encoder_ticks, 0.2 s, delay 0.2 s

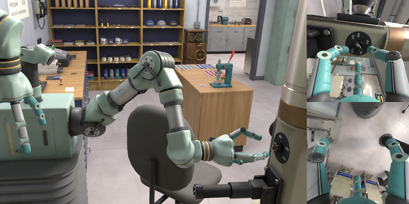R joints 139 -13 -108 36 -98 148 82, 446 82 1249, 0 0 -100, 0 100 0, 142, tips 0 -82 147, 71 41 147, -71 41 147. L joints -25 145 -29 112 -164 97 157, 350 742 1125, 2 100 0, -59 1 80, 53, tips 0 35 147, 30 -17 146, -30 -17 146. Torso joints 275. Camera 1103 325 1565, -93 11 -35, 11 99 2
3633,1897,821,2454,934,3730,2981,142,0,-82,147,71,41,147,-71,41,147,1763,3693,1719,3318,178,3154,3833,53,0,35,147,30,-17,146,-30,-17,146,275

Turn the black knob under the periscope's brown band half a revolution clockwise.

3633,1897,820,2454,934,3730,2981,142,0,-82,147,71,41,147,-71,41,147,1761,3694,1711,3315,179,3141,3879,54,0,35,147,30,-17,146,-30,-17,146,275
